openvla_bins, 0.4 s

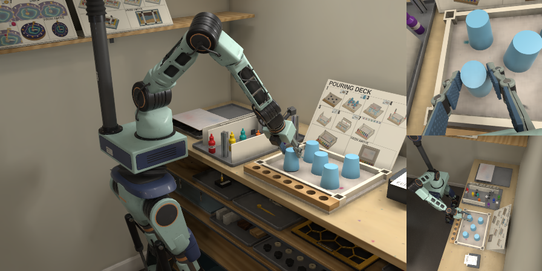R 331 58 1709, 42 51 75, 80 19 -57, 49. Base. Camera 1647, -4 -93 -37

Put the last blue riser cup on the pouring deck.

128 131 130 128 128 128 88 128 128 128
